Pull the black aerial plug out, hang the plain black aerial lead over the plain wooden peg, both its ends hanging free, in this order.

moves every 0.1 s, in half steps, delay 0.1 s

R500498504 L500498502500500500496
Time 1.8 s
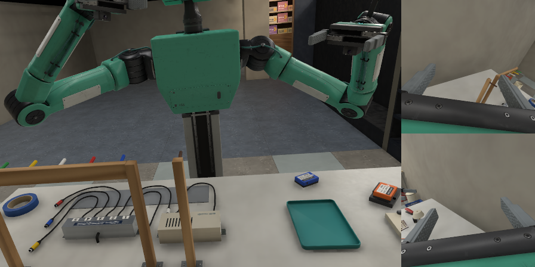C522 R456487423565507425426483435110e359552463 L572521411428507431430488571110e635586506

L492510505502496496500
L479526512507488493494
L464542517513480489500
L456556520515474485493
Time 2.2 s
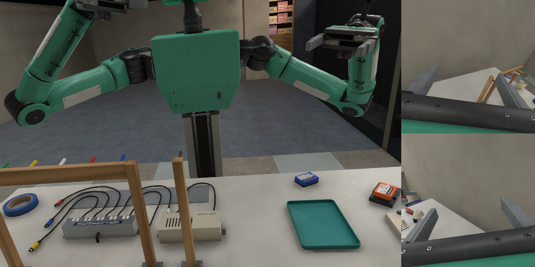C522 R456487423565507425426483435110e359552462 L570525412433512427426488566100e637585508

L452566522518472481500
L450570522520472482491e496496482
R498500500 L450576520519474484500
L448582518521474486490
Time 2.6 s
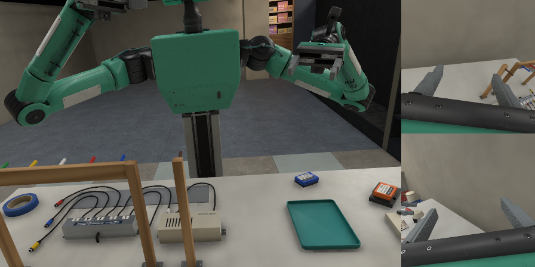C522 R456487423565507425426483435110e359552462 L558542416454533417411491545084e638583508

L446586517521474488500
L444590517517476489491
L444592517515480493500
L444590517512484495493
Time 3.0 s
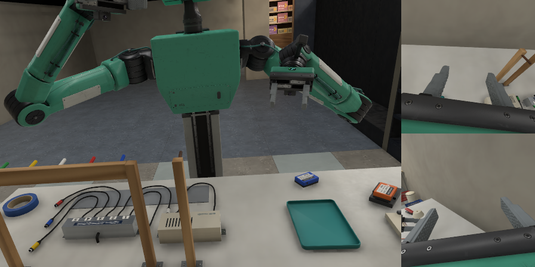C522 R456487423565507425426483435110e359552462 L546562419472546416404493528065e628592499

L442588519510484497500
L440588523508486497494
L452566522504490496500e459538490
L473538516502494498500e491502489
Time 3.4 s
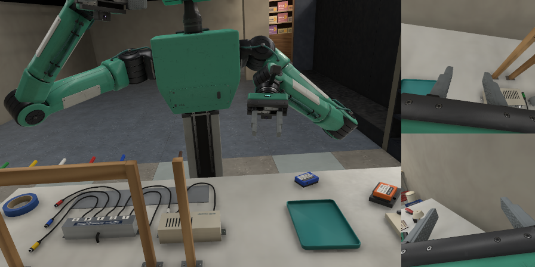C522 R456487423565507425426483435110e359552462 L534580423482552416402494518052e616603496

L485518509e516472483
L481512506e537432465
L485514509502498500500e552396454
L487516509e551374448
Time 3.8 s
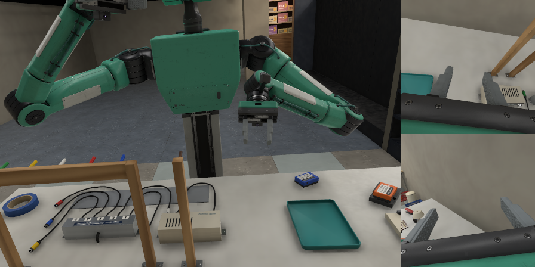C522 R456487423565507425426483435110e359552463 L530584425484552416401495516052e623590489

L485516509e539362443
L491518509502498498500e527354440
L489516511504498500500e507356440
L489516509504498500500e493360443
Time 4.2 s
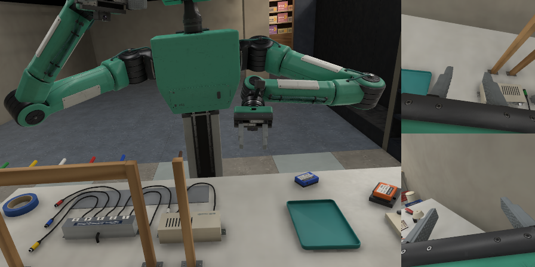C522 R456487423565507425426483435110e359552463 L527588426485553416401495514052e628561476

L487520511504498498494e469352437
L487524513504498498500e445344435
L485526513504496498500e427362437
L485526513e424404449
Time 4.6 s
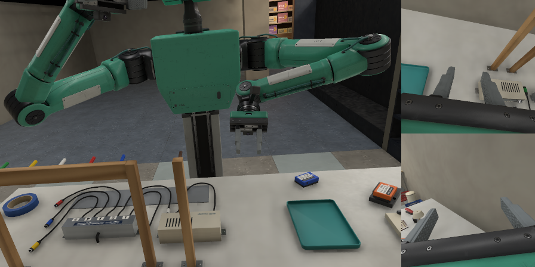C522 R456487423565507425426483435110e359552462 L524593428487554417401495512046e617530463

L485526515502496496500e434446456
L483524515e445486465
L474534518502496498495e443512461
L457556528504494498500e418546449
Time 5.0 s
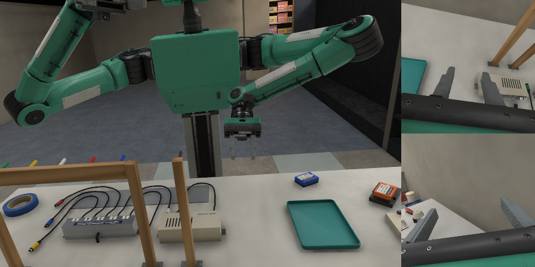C522 R456487423565507425426483435110e359552462 L520599431490555417401496509045e604525454

L442572539506494497491e398572445
L436578545506494497500e396586451
L438578545504494496495e401588463
L442582539504496496500e410590478
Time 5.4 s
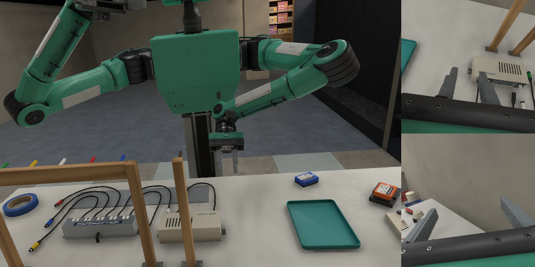C522 R456487423565507425426483435110e359552462 L508613438495558419400498505031e587537445

L453582528504496496495e423572487
L467580513e431540490
L480572498e444518493
L491558489e462504495
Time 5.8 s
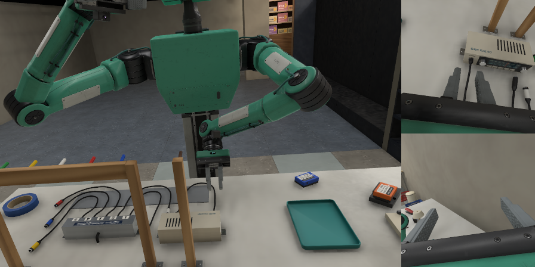C522 R456487423565507425426483435110e359552462 L499631442498560420400500503026e568552442

L499538490502500500500e476498498
L502516496e490496499
L502504500500500500497
L502498502500500500497
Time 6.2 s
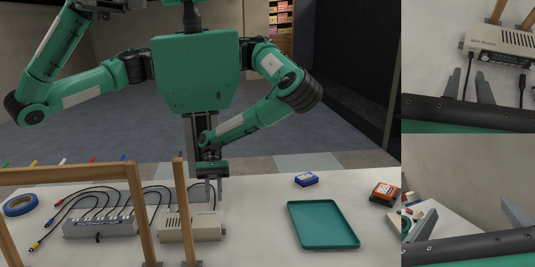C522 R456487423565507425426483435110e359552462 L498638440498560420400500503023e562553441

hold
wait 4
L504498504
hold
hold
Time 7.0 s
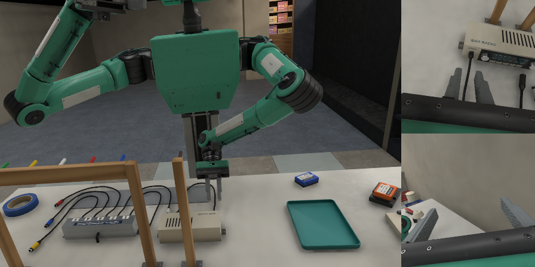C522 R456487423565507425426483435110e359552462 L498638441498560420400500503023e562553441

hold
L499506488e498496500
L498514474500502500497e498488498
L497520466e496488498
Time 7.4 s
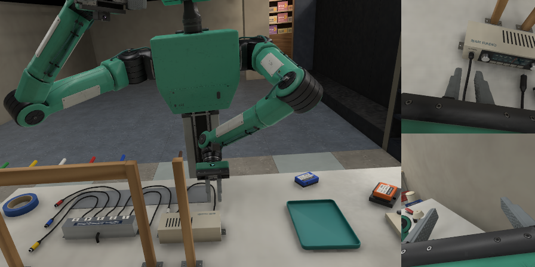C522 R456487423565507425426483435110e359552462 L498639439498560420400500503023e562553441

L497520466500502500497e494494499
L497514470e494494499
L500508476e500496500
L502504482e504498500
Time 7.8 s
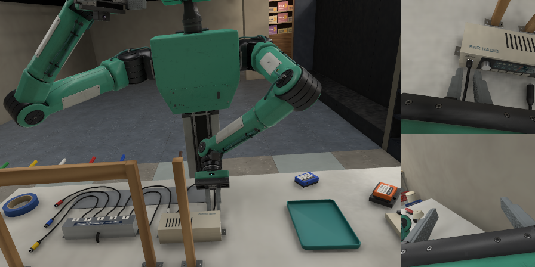C522 R456487423565507425426483435110e359552462 L497643431497560420400501504019e561551441

L501502484e504498500
L501500490e500496500
hold
hold
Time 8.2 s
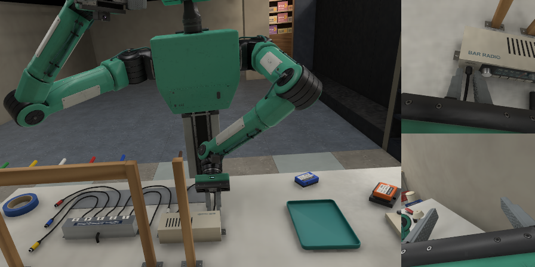C522 R456487423565507425426483435110e359552462 L497644428497560420400501504019e561550441

L502498502500500502481
hold
L502498502500500500500
hold
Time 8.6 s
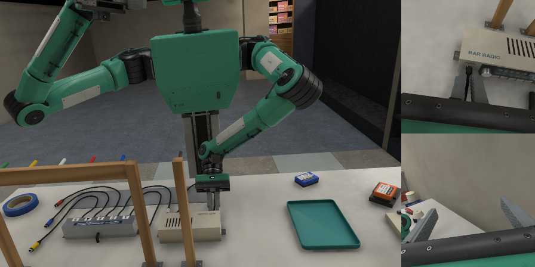C522 R456487423565507425426483435110e359552463 L497644428497560420400500504010e561550441

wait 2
L501498510
L502498518
L502498528e494504499
L503498536e490502499
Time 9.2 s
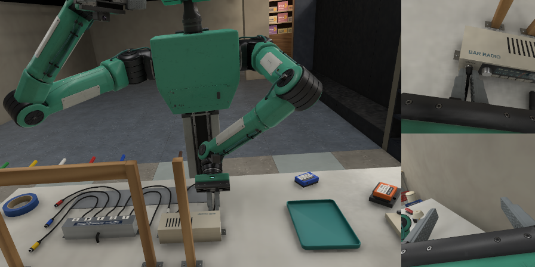C522 R456488423565507425426483435110e359552462 L497644429497560420400500504010e561551441

L502500544e484508501
L502502546e484510501
L501510530e480508500
L503518514e478504500
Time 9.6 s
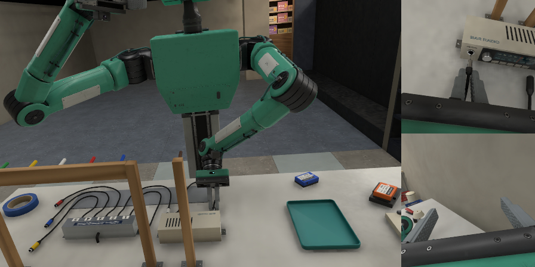C522 R456487424565507425426483435110e359552462 L497644437497560420400500504010e558552441

L503514506e482502500
Le494498499
L502498502
hold
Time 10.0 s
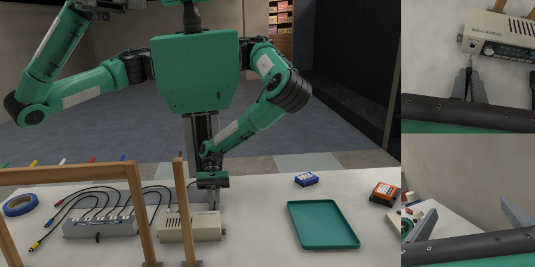C522 R456487423565507425426483435110e359552462 L497647438497560420400500504010e555553441

L502498502500500500516
hold
hold
hold
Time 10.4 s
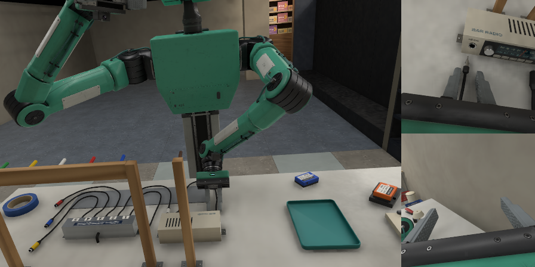C522 R456487423565507425426483435110e359552462 L497647438497560420400500504026e555552441

L502496502
L501480506
L501462512502502500500
L498460522510510499503
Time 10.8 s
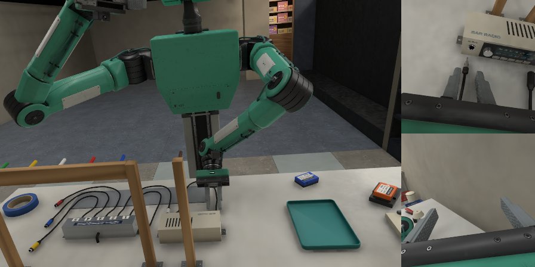C522 R456487423565507425426483435110e359552462 L497643439497561421400500504026e556550440

L497468530520520496500
L497484532525526494500e522442498
L495496530526526496500
L495500530524526496500e536470503
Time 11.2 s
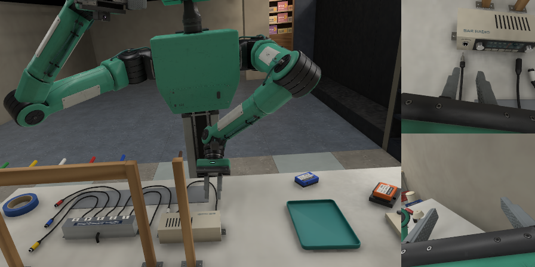C522 R456487423565507425426483435110e358552463 L496639445487574434402501521029e561539440

L495500532522528496500e550486504
L495500534518532496500e550496506
L495498534514534495500e549504508
L495498534510536495500e545506508
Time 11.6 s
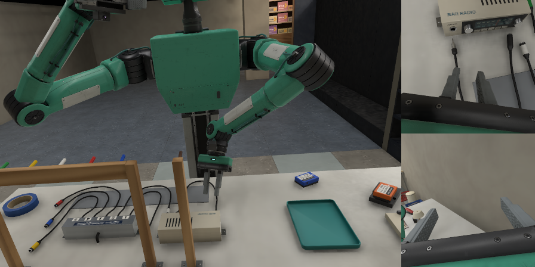C522 R456487423565507425426483435110e358552463 L495639452476583449410501543029e571538441

L495498534508536497500e541506508
L495498534504536498500e539512509
L495498536502536500500e539514509
L495496536500536502500e539512509
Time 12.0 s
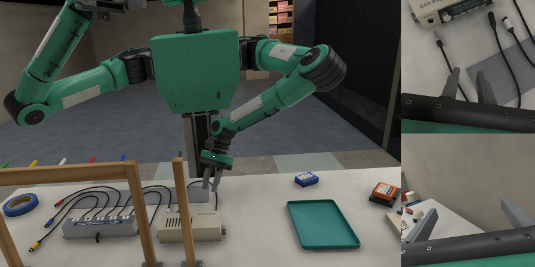C522 R456487423565507425426483435110e358552463 L493639459466585460425500566029e579540443

L493496534498536504500e532504507
L493496534498536504500e541516512
L493496534497536506500e568548526
L495496534495536510500e589574542
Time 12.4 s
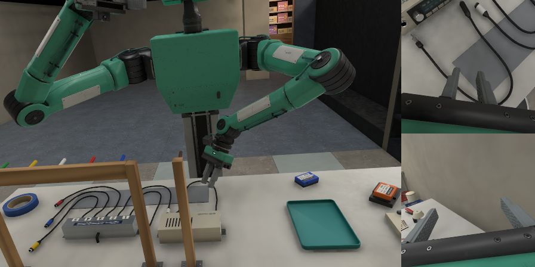C522 R455487423565507425426483435110e358552463 L491638466454583470446500584029e588546446

L497496534495536510500e586574548
L495492534495536512500e570558546
L493494534495534514503e553534535
L493494534495534514500e540516526
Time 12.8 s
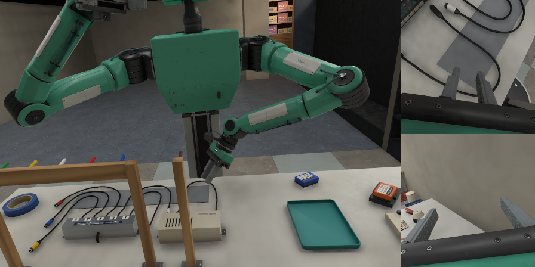C522 R456487423565507425426483435110e358552463 L490638473440578481469500595031e603558455

L493494534497534514500e532508521
L495494534499534516500e527502518
L497496536499534516500e519496512
L495496536501534516500e512492505
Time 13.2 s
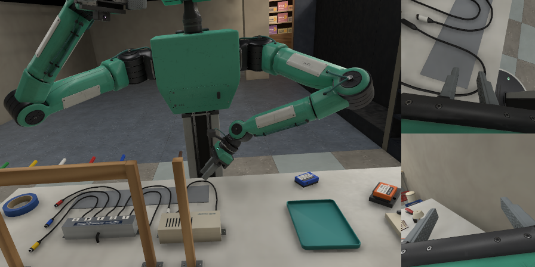C522 R456487423565507425426483435110e358552463 L489637479431572494492500600032e608559458

L495496536501534516500e502490500
L495500534501534516500e493484491
L497506534501532514500e483486486
L498522524501522510500e483504490
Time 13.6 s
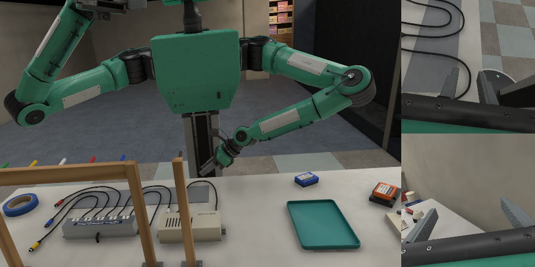C522 R456487423565507425426483435110e359552463 L488637486423563513517500599032e609558459

L499532512501510506500
L501524506
hold
hold
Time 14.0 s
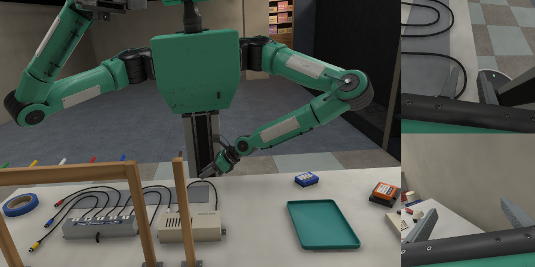C522 R456487423565507425426483435110e358552463 L488642488422560519524500597032e607561458

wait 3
L500498500
hold
hold
L500500502
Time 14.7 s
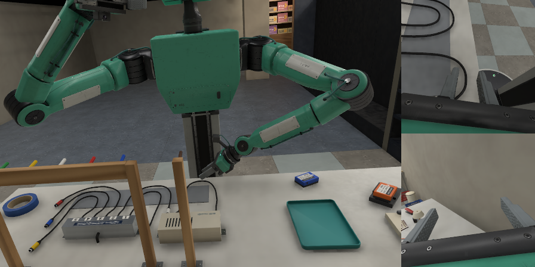C522 R456487423565507425426483435110e358552463 L487642488422560519524500597032e607560458

hold
L500500502500500500497
L502502502
L504506502
L504508502
L504508502500500500495e502508504
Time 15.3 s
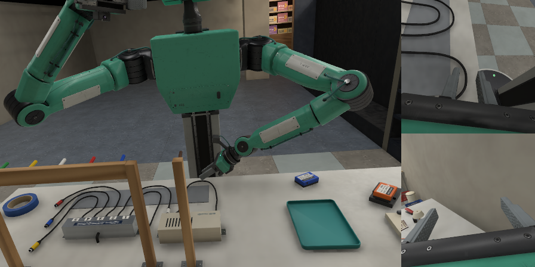C522 R456487423565507425426483435110e358552463 L488643488422560519524500597029e607561458

L502510502e504510504
L502510502e502510504
L502508502e502506502
L502508502e500506502
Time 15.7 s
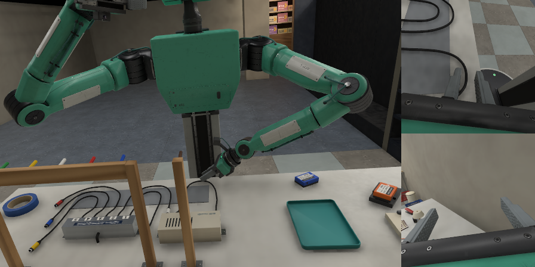C522 R456487423565507425426483435110e358552463 L488645488422560519524500597024e608563459

L502508502e500506502
L502508502e500506502
L502508502e502506502
L500508502e500508502
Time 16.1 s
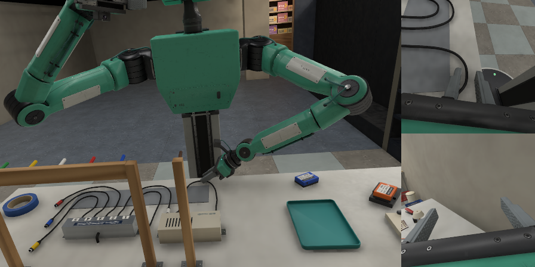C522 R456487423565507425426483435110e358552463 L488647488422560519524500597024e608566460

L500508502e498508502
L500498502500500500476e496496496
hold
hold
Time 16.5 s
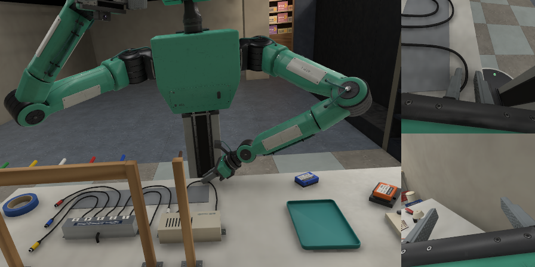C522 R456487423565507425426483435110e359552463 L488647488422560519524500597009e609566461

hold
hold
hold
L500478498
L501454494e507464493
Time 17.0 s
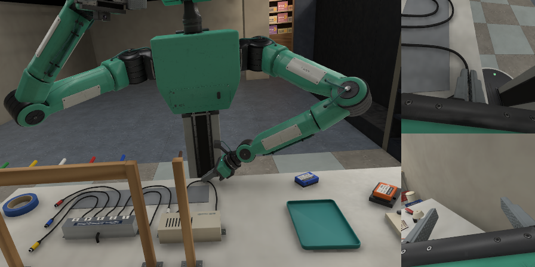C522 R456487423565507425426483435110e359552462 L488647488422560520524500597004e609565460

L499430484e509444491
L498414476e502420482
L497408466498498500500e486390471
L496408457e473368468
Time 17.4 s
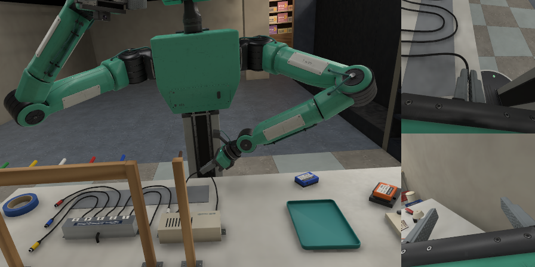C522 R456487423565507425426483435110e359553463 L488631484422560519524500597004e609549457

L496408451500498500500
L494410449500496500500
L494408449500496498500
L494410451e417316509
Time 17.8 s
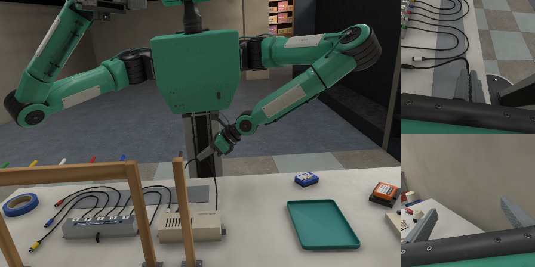C522 R456487423565507425426483435110e359552462 L487614474422560517521500598004e604525454

L494410449500496500500e415326529
L496410449500496500500e418344543
L497410448e431368554
L497410448498498500500e459402557
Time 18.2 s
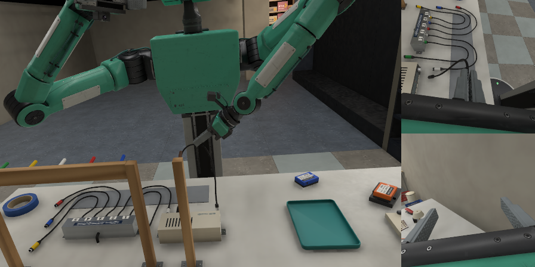C522 R456487423565507425426483435110e358552463 L486592461422561515519500598004e584482463

L497412446498496500500e479428552
L497414442500496500500e488444545
L496422431e489462531
L497434421500498500500e488478517
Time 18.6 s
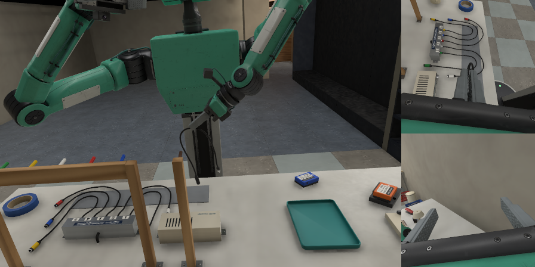C522 R456487423565507425426483435110e359552463 L485573448422561513516500599004e580468473

L495448413500496500500e488496501
L496460407500496500500e485508485
L498474403498496500500e484520473
L498484409498496500500e483526468
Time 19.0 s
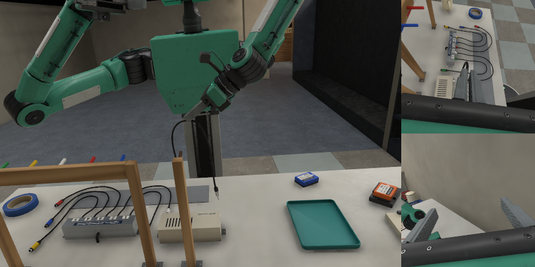C522 R456487423565507425426483435110e358552463 L483563428422562512515500599004e577469471

L498492430e484526471
L500494452e490520477
L502496476
L502496496500498500500
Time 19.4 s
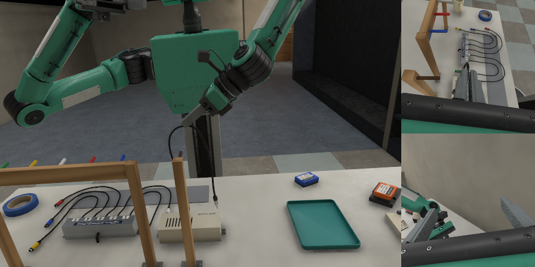C522 R456487423565507425426483435110e358552463 L483561414422562510513500599004e574472467

hold
hold
hold
hold
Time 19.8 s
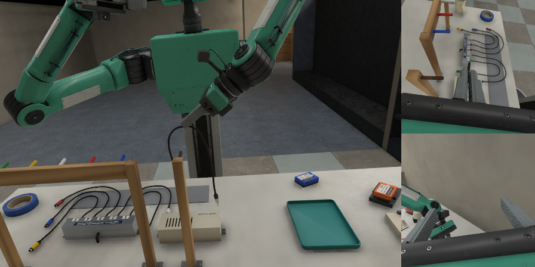C522 R456487423565507425426483435110e358552463 L483561414422562510512500599004e574472467

hold
hold
hold
hold
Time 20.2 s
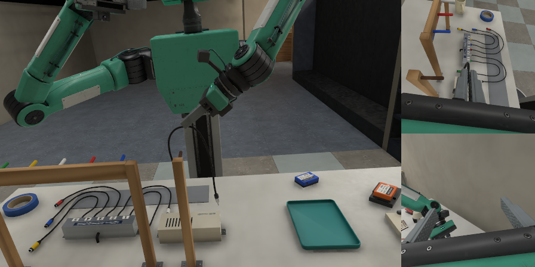C522 R456487423565507425426483435110e358552463 L483561414422562510513500599004e574472467

hold
hold
hold
hold
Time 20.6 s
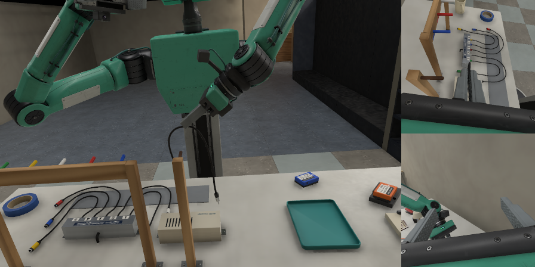C522 R456487423565507425426483435110e358552463 L483561414422562510513500599004e574472467

hold
hold
hold
hold
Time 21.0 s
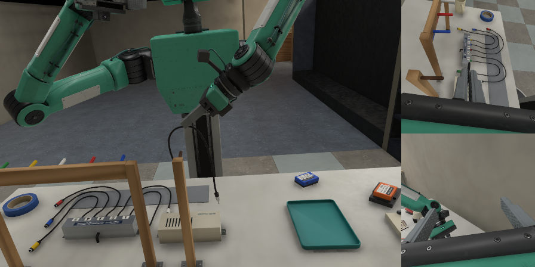C522 R456487423565507425426483435110e358552463 L483561414422562510513500599004e574472467

hold
hold
hold
hold
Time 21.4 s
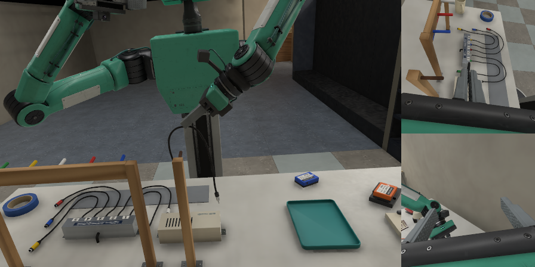C522 R456487423565507425426483435110e358552463 L483561414422562510513500599004e574472467

hold
hold
hold
hold
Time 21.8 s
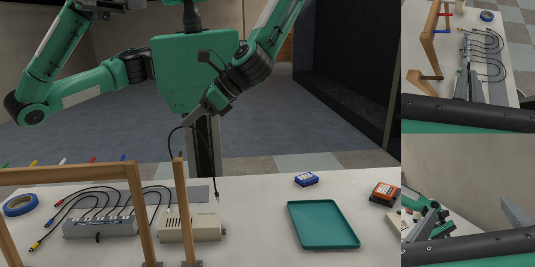C522 R456487423565507425426483435110e358552463 L483561414422562510512500599004e574472467

hold
hold
hold
hold
